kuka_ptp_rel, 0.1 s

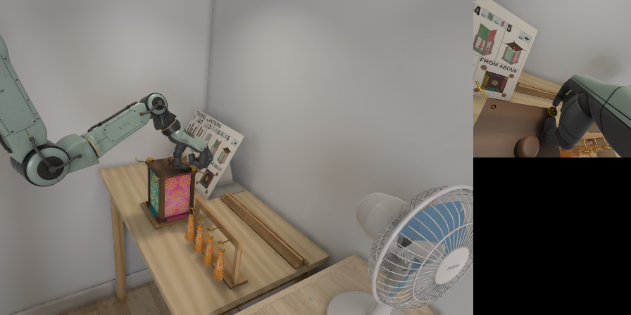R joints -32 11 101 -27 -83 42, 593 221 192, 5 -1 -100, 97 -24 5, 18, tips 22 30 129, 23 81 130, 8 53 83, -14 49 75. Torso joints 799. Base. Camera 340 -715 660, 37 84 -39, 93 -36 10

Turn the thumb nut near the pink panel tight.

PTP_REL {A1 1.97, A2 -0.92, A3 1.34, A4 4.78, A5 2.59, A6 -7.71}
GRIP(17.7)
SET_middle({middle_x 0.0, middle_y -0.4, middle_z 1.0})
